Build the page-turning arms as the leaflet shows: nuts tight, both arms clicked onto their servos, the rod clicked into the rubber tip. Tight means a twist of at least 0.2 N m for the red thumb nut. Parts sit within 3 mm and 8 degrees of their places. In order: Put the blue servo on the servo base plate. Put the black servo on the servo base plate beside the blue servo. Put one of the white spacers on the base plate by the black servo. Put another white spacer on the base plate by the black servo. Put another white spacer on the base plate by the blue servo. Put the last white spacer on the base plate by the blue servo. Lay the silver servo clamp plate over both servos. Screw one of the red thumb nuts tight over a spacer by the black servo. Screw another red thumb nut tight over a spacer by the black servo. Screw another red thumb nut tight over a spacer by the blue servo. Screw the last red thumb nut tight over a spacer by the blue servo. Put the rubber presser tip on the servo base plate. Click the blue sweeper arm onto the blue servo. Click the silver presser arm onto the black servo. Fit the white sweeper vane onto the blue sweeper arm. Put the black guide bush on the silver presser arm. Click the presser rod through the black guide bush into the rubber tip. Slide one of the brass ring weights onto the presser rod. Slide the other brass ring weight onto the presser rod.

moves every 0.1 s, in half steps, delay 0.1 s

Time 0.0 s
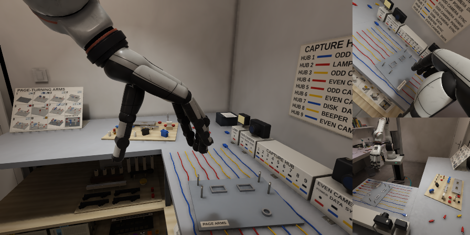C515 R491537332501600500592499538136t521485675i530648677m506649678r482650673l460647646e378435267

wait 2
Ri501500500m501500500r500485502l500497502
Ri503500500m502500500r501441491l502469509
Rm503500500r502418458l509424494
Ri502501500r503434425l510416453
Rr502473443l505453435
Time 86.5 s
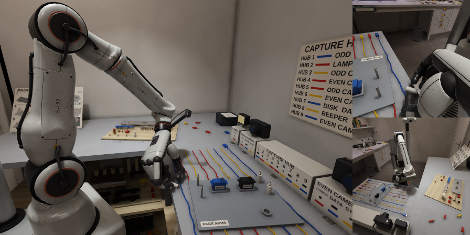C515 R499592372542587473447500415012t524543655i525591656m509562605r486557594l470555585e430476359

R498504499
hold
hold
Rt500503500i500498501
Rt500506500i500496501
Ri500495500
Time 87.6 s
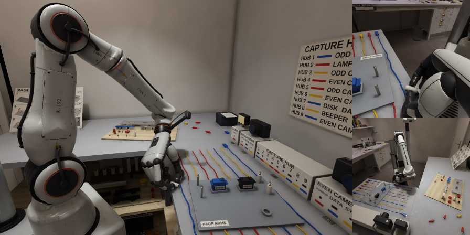C515 R499594372542587474447500415001t525550655i526582657m509562605r486557594l470555585e431476360

Rt500500499i500499499
Rt500502498i500498497m500500499r500500498l501500499
Rt501504498i501496497m500499495r500500496l501501496
Ri501496498r500500496
Rt501504499i501496499m500500495r500500496l501501496
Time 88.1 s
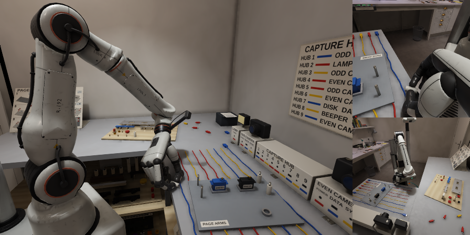C515 R499594372542587474447500415000t524551654i526579656m509561603r486557592l470556583e431476360

Rt500504498m500500495r500500496l501501496
Rt500505498i500496499m500500496r500500496
Rm500500496r500501496l500501497
Rm500500496r499501496l500501497
Ri501495498m500500496r499501496l500501497
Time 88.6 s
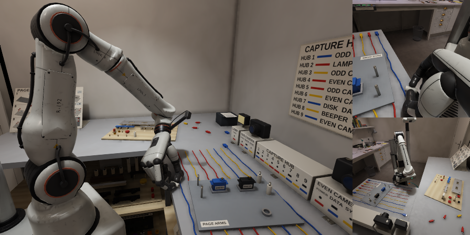C515 R499593372542587474447500415000t524551654i526579656m509561595r486558585l470558576e431476359

R500492500m500501496r499501496l500501497
R500484500
R501480503m500502498r500502498l500501498
R503478508
R503480515
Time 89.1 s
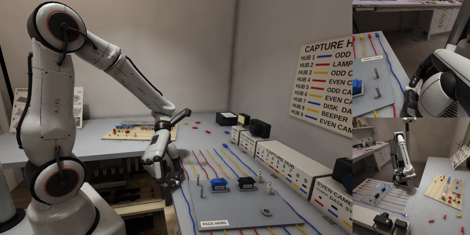C515 R499591373542587474447500415000t524551654i526578656m509563590r486559580l469559573e430476358

R503482520r499502499
R507484522
R507482522
R504482522
R503484520
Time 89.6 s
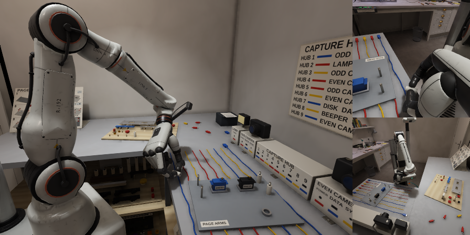C515 R500585378542587474447500415000t524551654i526578656m509564589r485561579l469560572e430476359

R503492513
R503498504
hold
hold
R507486539508504511500
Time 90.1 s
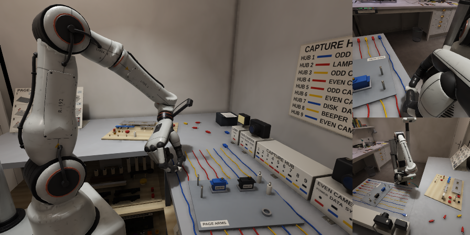C515 R501584381542587474447500415000t524551654i526578656m509564589r485561579l469560572e431477361

R517476581518506523500
R521474596520508526500
R519476595522508527500
R516476596523508525500
R514476595525508526500
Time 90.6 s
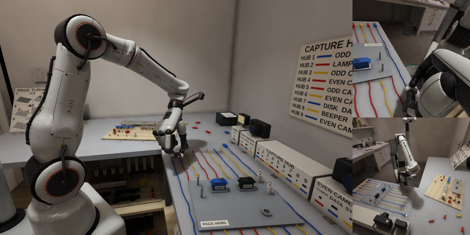C515 R503579401524596484442501419000t524551654i526578656m509564589r485561579l469560572e439480369

R509480592526506524500
R504482592526506524500
R500482592526508524500
R497484589526508524500
R492488586527506525500
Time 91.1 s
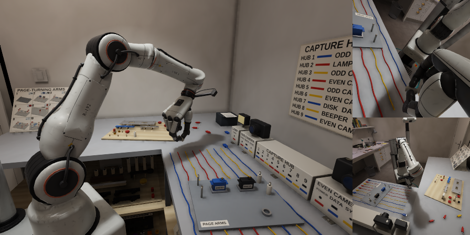C515 R504573428499600503435502424000t524551654i526578656m509564589r485561579l469560572e452488381

R485490587527508525500
R479492586528508524500
R471496582528508524500
R462500579527508525500
R453504575527508525500
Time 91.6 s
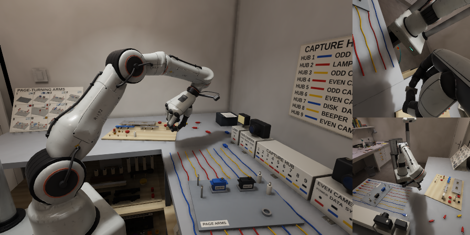C515 R497571453477594526429502429000t524551654i526578656m509564589r485561579l469560572e460497389

R443508572526508524500
R436510568526508524500
R434514567526508524500
R436516564527510523500
R442522556526508520500
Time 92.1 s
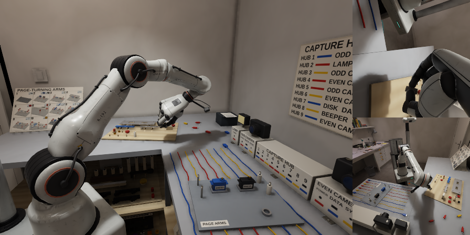C515 R480574474460579546424500435000t524551654i526578656m509564589r485561579l469560572e461500393

R449528546522508518500
R466536532516506513500
R479540519510504507500
R490526506507502504500
R497508501
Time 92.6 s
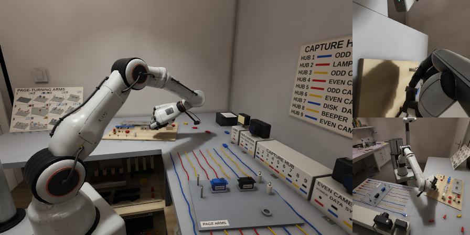C515 R468582486452565559421498439000t524551654i526578656m509564589r485561579l469560572e461502396

hold
hold
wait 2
R499496497
hold
hold
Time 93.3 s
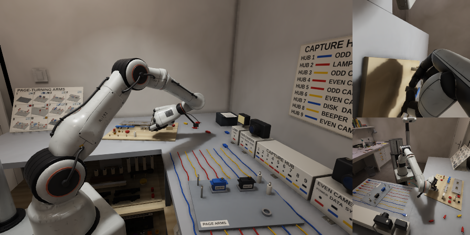C515 R468583486452564561421499439000t524551654i526578656m509564589r485561579l469560572e461502396

hold
R499506497
R499512497
R499514497t501506498i500496499
R499514497
R501514498
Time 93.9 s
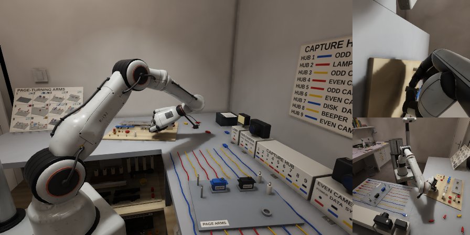C515 R468586486452564561421499439000t524552654i526579657m509564589r485561579l469560572e461502396

R501514498
hold
R499500497
hold
hold
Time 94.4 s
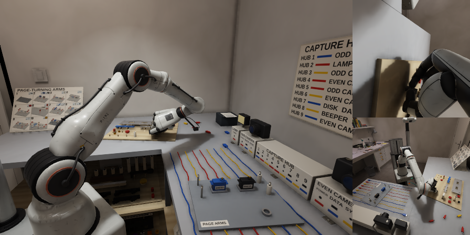C515 R468588486452564561421499439000t525552655i526579657m509564589r485561579l469560572e462503397

Rt500502499i500498499
Rt499500500i500499500
Rt500499500i500501500
Rt501498500i500502500
Rt501498500i500503500
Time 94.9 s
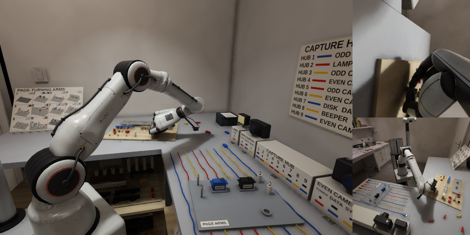C515 R468588486452564561421499439000t524551655i526580658m509564589r485561579l469560572e462503397

Rt500497500
Rt500492500i499509499m500499506r500498505l501498505
Rt500494500m500498510l500498504
Rm500498510r500497509l501497508
Rm500500508r500499506l500500505
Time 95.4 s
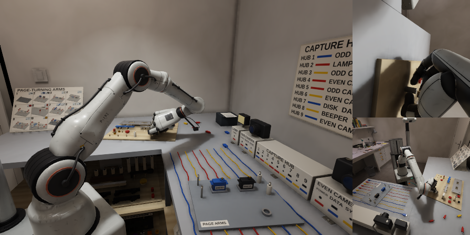C515 R468588486452564561421499439011t525543655i525590657m509562598r485559584l469558576e462503397

Rm500501506r500500505l500501504
Rm500500503r500500503l501500502
Rm499500502r500500503l501500502
Rl501499502
Rr500499502
hold
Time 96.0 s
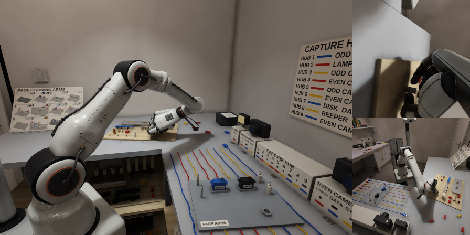C515 R468588486452564561421499439012t525543655i525590657m508562605r486557593l469556584e462503397

Rl501499501
R499482497
R499452497
R501428498500500500500
R501424498
R498442499
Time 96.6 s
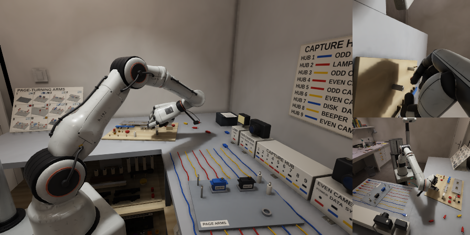C515 R468577486453564561421499439012t525543655i525590657m508562605r486557594l470556584e460501395

R498472499
hold
hold
hold
hold
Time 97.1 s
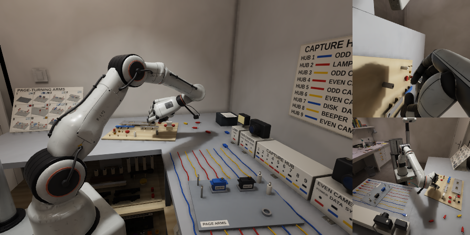C515 R468572486452564561421499439012t525543655i525590657m508562605r486557594l470556584e459499394

hold
Rt500496505i499505506m500500506
Rt499481517i499523518m499502527
Rt500465521i502543520m498531558
Rt500453513i505543511m498578561
Rt499464503i504528501m500572537
Rt497481498i507508499m503544508
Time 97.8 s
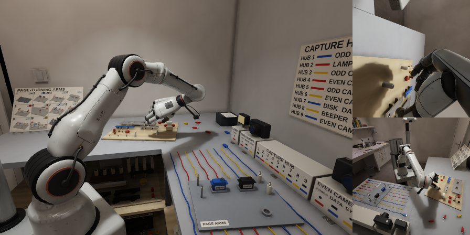C515 R468572486452564561421499439091t524505677i526636679m506598669r486557594l470556584e459499394

Rt497493498i506505499m503519500
hold
Rm500506500
hold
hold
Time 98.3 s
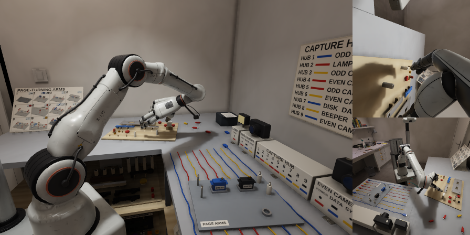C515 R468572486452564561421499439136t521485675i534648677m509649678r486557594l470556584e459499394

R476496494492490494500t500509502i500497501m500496500
R450496492482480486500t500514502i500491501m500491500
R438494493481476481500t500516501i500488500m500488500
R440494494482474482500t500511500i500490499m500488500
R441494492482474482500t500510499i500491499m500488500
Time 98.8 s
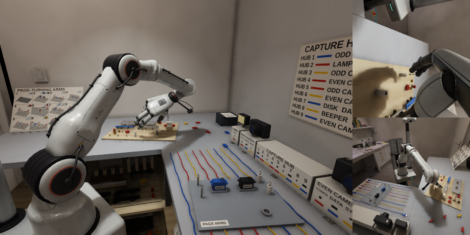C515 R458572484452575546430499429115t521501677i534636678m509638678r486557594l470556584e454498396

R443496493483476480500t500512500i500488500m500488500
R446496492484476478500t500513500i500487500m500488500
R447496493486474479500t500512500i500487500m500488500
R449496494486474479500t500509500i500487500m500488500
R450498492486474479500t500509500i500488500m500488500
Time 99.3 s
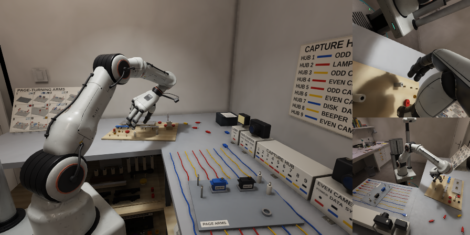C515 R444572482460588524449500414076t521519677i534616678m509617678r486557594l470556584e444498402

R454498492488474480500t500508500i500488500m500488500
R456498493490472479500t500509500i500488500m500488500
R460500495492472480500t500509500i500489500m500488500
R465500493493474478500t500510500i500489500m500488500
R471500494495472479500t500510500i500490500m500489500
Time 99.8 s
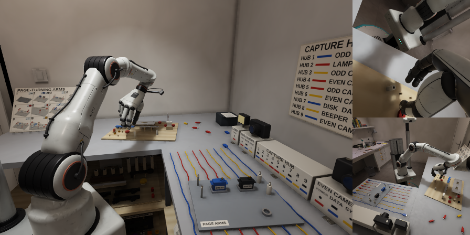C515 R433573480475597507472500404043t521533677i534596678m509597678r486557594l470556584e433499407

R476500494497472480500t500510500i500495500m500495500
R484500496496472482500t500504500i500497500m500497500
R491500495497470483500i500500501m500499500
R501500498499468484500t500505498i500496499m500496499r500500499l500500499
R515500501501468485500t500502500i500499500m500499500r500501500l500500501
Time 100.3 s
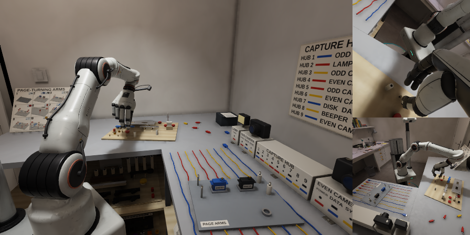C515 R429573479492600500500500400025t521543677i534589679m509589678r486557594l470556584e424500409

R534500504502468487500l500500501
R554500505502466492500r500500501
R573500511500466496500
R586500512501466498500
R591502515501466498500
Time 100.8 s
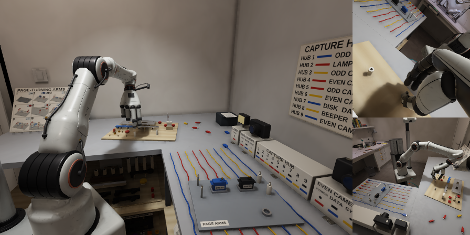C515 R446574482499600500535500406022t521544677i534588678m509588678r486557594l470555585e423499408

R594500514501466498500
R591500515501466498500
R585500514503468499500
R553500507503480499500
hold
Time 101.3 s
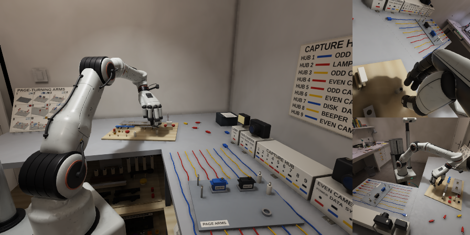C515 R467574486499600499560500420022t521544677i534588678m509588678r486557594l470556585e428499408

hold
hold
R504516500
R509534500501500498500
R507542499
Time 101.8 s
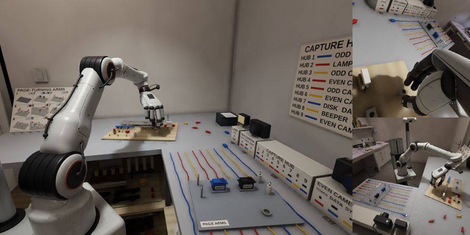C515 R468577486500600500561500420022t521544677i534588678m509588678r486557594l470555585e429499407

R502532496
R499516497
hold
hold
hold
Rt500504500i500496500m500497500
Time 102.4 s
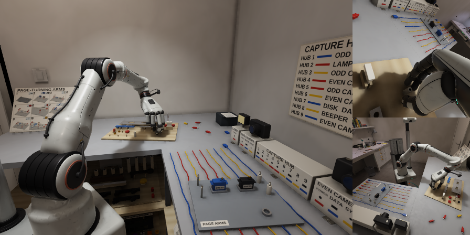C515 R469583486500600500561500420022t521544677i534588678m509588678r486557594l470556585e429500409

Rt500506500i500494500m500495500
Rt500506500i500494500m500495500
Rt500505500i500494500m500495500
Rt500505500i500494500m500495500
Rt500505500i500493500m500495500
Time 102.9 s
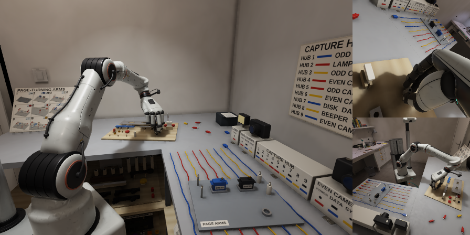C515 R469583486500600500561500420008t521552677i534580679m509581678r486557594l470556585e429500408

Rt500501499i500498499m500499499
Rt500506497i499497498m500498498r500500498l501500499
Rt501511496i499496498m500496498r500500496l501500496
Rt501513496i498495498m500494498r500500496
Rr500500496l501501496
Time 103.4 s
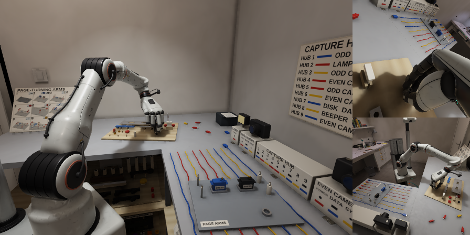C515 R469583486500600500561500420002t521555676i534577678m509579678r486557591l470556582e429500408

Ri498494498r500500496l501501496
Rr500501496
Rr500501496l500501497
Rr500501496l500501497
R499496497
